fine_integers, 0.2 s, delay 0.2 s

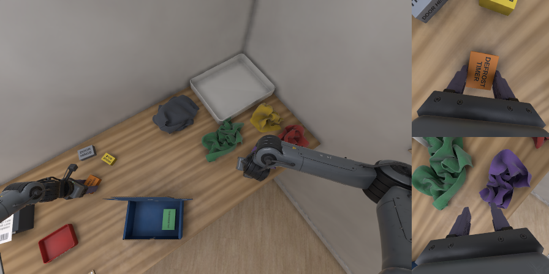R 387 -173 133, 27 -5 -96, -21 -98 -1, 46. L 308 558 21, 19 -8 -98, -42 -91 0, 56. Base. Head 0 69. Camera 216 0 900, 36 0 -93, 0 -100 0
38750,-17252,13341,30711,-3207,4337,4621,30792,55753,2120,30127,-6565,3130,5601,0,0,0,-4,11998

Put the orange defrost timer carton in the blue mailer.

38749,-17258,13344,30710,-3207,4337,4621,30738,55702,4917,30128,-6567,3133,5015,-9,12,0,4,11999
